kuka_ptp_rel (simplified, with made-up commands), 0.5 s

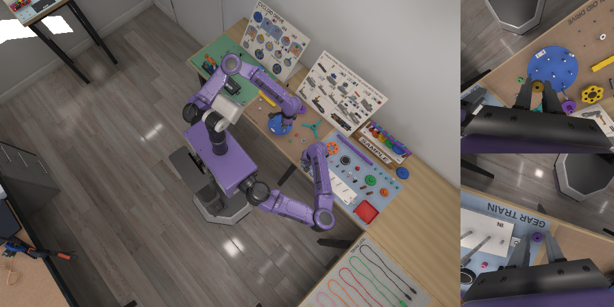R joints 82 65 88 117 -66 -100 48, 442 -253 21, 0 0 -100, -58 81 0, 33. L joints 120 12 65 95 -36 -84 58, 450 -21 128, 0 0 -100, 62 79 0, 24. Torso joints 700. Base. Camera -97 -330 1374, 16 27 -95, 80 -60 -4

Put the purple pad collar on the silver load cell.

R: PTP_REL {A1 -0.40, A2 0.07, A3 -0.19, A4 0.17, A5 -1.09, A6 0.68, A7 -0.06}
R: GRIP(9.7)
L: PTP_REL {A1 3.80, A2 20.60, A3 -6.75, A4 15.27, A5 -6.46, A6 0.43, A7 -1.86}
L: GRIP(14.4)
